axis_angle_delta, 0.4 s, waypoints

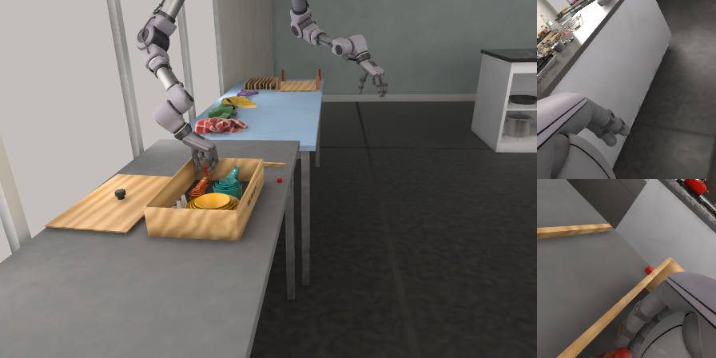R 248 -420 67, 1 -1 -100, 57 82 0, 11, tips 14 32 124, 21 59 126, 5 58 125, -12 42 57, -28 39 52. L 331 400 210, 0 0 -100, -100 0 0, 96, tips 15 10 123, 26 -104 125, 5 -104 125, -11 -40 66, -27 -38 59. Base. Camera 1408 -1127 573, -70 60 -38, 66 75 -4

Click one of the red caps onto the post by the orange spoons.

right position: 0.0 0.1 -0.9; rotation: -0.88 0.36 -0.31 0.1; gripper: 0.0; thumb: 0.1 0.8 -0.2; index: 0.0 -0.5 -0.1; middle: 0.0 -0.3 -0.2; ring: 0.0 0.0 0.0; little: 0.0 0.0 0.0
left thumb: 0.0 0.0 0.0; index: 0.0 0.0 0.0; middle: 0.0 0.1 0.0; ring: 0.0 0.0 0.0; little: 0.0 0.0 0.0
base: 0.0 0.0 0.0
